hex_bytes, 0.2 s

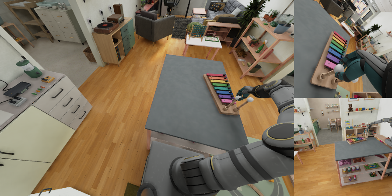R 575 489 372, 0 100 0, 43 0 90, 19, tips 13 22 104, 20 54 105, 4 53 105. Base. Head 15 52. Camera 663, 0 80 60, 100 0 0

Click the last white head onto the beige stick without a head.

8027F781A8068069B3F34800800800800800800800800800800800800800800
